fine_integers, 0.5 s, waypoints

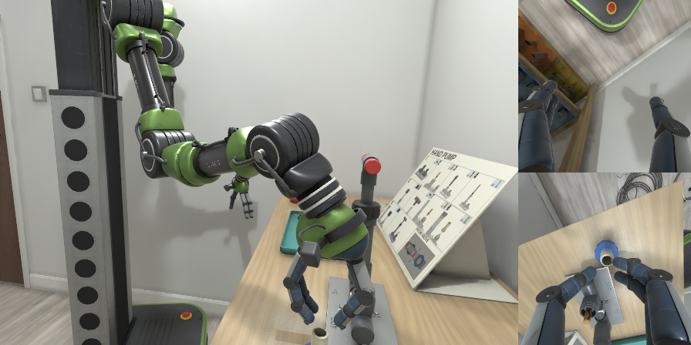R 445 -691 845, 1 0 -100, -85 53 -1, 23, tips 0 -20 145, 12 20 146, -12 20 146. L 379 251 688, 0 0 -100, -50 87 0, 126, tips 0 75 145, 12 -74 147, -12 -74 147. Camera 306 -1046 1103, 12 98 -18, 99 -11 3
44522,-69143,84462,-15263,27417,-93,2336,0,-2026,14514,1151,1995,14628,-1152,2043,14621,37897,25144,68805,8078,-30318,-22,12610,0,7518,14543,1152,-7409,14653,-1151,-7408,14653

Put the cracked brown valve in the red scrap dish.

52554,-64022,88262,-15298,27389,-102,2238,0,-2085,14501,1152,1946,14698,-1151,1899,14575,37951,25166,68856,8079,-30318,-18,12610,0,7519,14543,1151,-7410,14652,-1151,-7410,14652
